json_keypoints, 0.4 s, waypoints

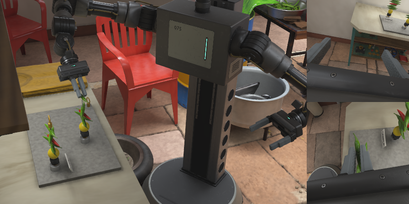R 601 -182 233, 31 69 -66, 91 -41 0, 11. L 397 458 195, 80 -52 -30, -55 -83 -5, 110. Camera 1588 829 1040, -70 -49 -52, -58 81 2
{"right": {"points": [564.4, -264.1, 312.3, 587.1, -175.4, 233.2, 615.6, -188.3, 233.1]}, "left": {"points": [300.2, 520.4, 230.9, 360.7, 404.4, 192.3, 432.5, 512.6, 198.2]}}

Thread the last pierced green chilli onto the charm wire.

{"right": {"points": [564.3, -264.6, 294.8, 588.8, -176.6, 215.7, 614.1, -188.1, 215.7]}}
